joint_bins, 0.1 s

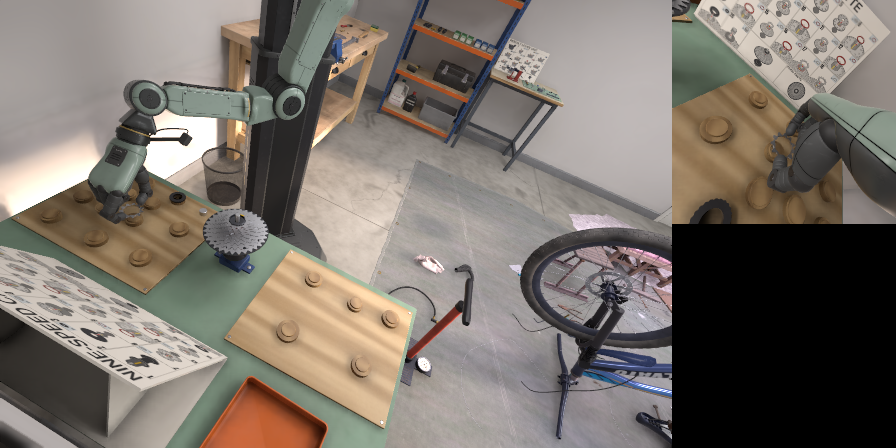R joints 80 10 88 24 -69 -42, 266 -512 33, 1 -1 -100, 76 -66 1, 24, tips 22 26 129, 22 86 130, 8 53 82, -13 50 73. Torso joints 754. Base. Camera 900 -448 637, -56 48 -68, 43 87 26

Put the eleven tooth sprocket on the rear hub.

127 127 132 126 126 132 20 128 128 128 128 128 128 128 128 128 128 128 128 128 128 128 128
